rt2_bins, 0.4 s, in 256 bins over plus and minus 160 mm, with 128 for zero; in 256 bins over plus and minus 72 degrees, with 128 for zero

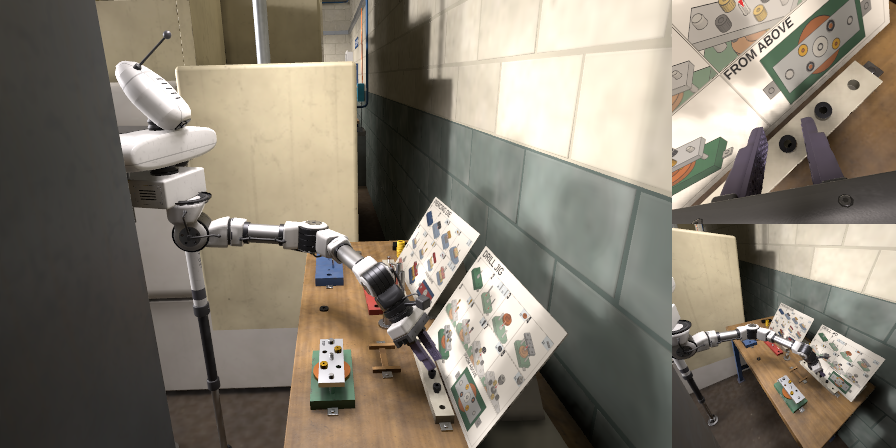R 970 -189 71, 61 -16 -77, -26 -97 0, 32. Camera 1011 -1083 699, -27 91 -32, 96 28 -3

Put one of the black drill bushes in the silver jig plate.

0 128 128 114 128 128 128 181
